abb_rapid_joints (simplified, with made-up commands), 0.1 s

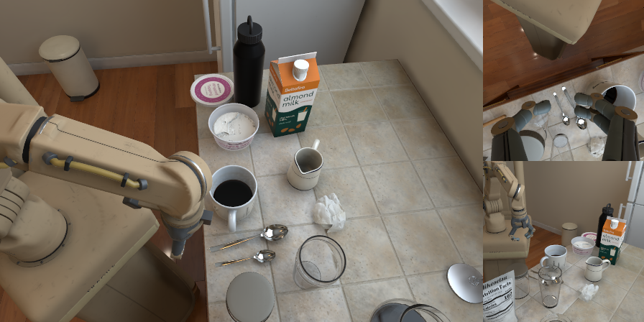R joints -32 25 90 -19 88 -115, 296 179 165, -18 2 -98, -48 87 10, 28, tips 0 -23 108, 10 20 109, -10 20 109. Torso joints 513. Camera 488 89 680, -33 44 -84, 79 61 1
MoveAbsJ [-31.8,24.7,89.8,-19.0,88.1,-115.4], v10, fine, tool0;
g_MoveTo 28.3;
Set_thumb [0.0,-23.0,108.1];
Set_index [9.7,19.8,109.1];
Set_middle [-9.7,19.8,109.1];
Set_torso [513.5];

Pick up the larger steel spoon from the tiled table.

MoveAbsJ [-38.3,26.2,90.8,-22.1,77.4,-116.4], v300, fine, tool0;
g_MoveTo 25.4;
Set_thumb [0.0,-21.4,108.1];
Set_index [9.7,18.5,108.6];
Set_middle [-9.7,18.5,108.6];
